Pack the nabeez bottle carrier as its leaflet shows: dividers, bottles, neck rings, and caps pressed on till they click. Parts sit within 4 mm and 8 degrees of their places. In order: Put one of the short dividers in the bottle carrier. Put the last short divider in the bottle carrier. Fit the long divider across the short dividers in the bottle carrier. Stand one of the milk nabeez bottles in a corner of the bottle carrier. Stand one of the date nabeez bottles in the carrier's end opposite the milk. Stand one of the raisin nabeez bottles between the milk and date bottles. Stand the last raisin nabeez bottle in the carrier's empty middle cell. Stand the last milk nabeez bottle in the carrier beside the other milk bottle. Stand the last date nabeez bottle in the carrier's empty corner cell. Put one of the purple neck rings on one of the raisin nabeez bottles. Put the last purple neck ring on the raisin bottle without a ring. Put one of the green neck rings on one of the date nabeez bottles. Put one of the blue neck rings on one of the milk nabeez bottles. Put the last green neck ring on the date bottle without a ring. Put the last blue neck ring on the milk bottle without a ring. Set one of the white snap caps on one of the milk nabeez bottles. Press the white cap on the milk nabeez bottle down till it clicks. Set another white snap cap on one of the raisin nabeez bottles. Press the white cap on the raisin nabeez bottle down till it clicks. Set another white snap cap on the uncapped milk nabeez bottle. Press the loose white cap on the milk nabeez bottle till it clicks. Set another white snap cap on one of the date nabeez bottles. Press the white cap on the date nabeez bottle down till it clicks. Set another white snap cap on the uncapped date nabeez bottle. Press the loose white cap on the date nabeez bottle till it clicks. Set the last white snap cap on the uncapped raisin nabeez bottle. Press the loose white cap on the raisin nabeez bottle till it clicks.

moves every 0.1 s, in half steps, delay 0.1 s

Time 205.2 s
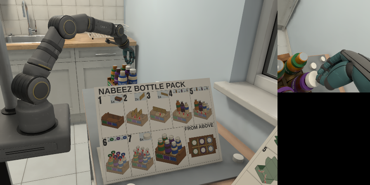C523 R488587560500600500565500576001t514534602i517547604m504550604e427530476

hold
hold
hold
R502478487t500494500i500506500m500505500
R503458470500502500500t500489500i500511500m500511500
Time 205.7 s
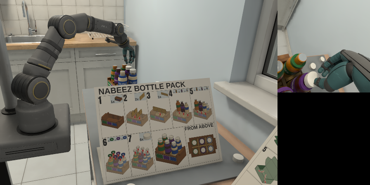C523 R489586560500600500565500576013t513527604i517552605m504552605e427530476

R505444427500504500500t500484500i500516500m500514500
R508446386500506500500t500484500i500516500m500515500
R509454349500508500500m500511500
R510464332500508500500
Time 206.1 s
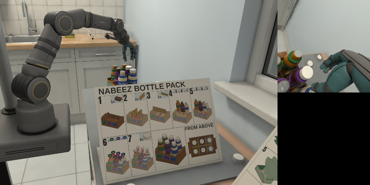C523 R489581555500600500566500575036t513515604i517564606m504563605e425525469

R510470326500508500500
R511472324498508501500
R511472324499508503500
R511472324499508503500
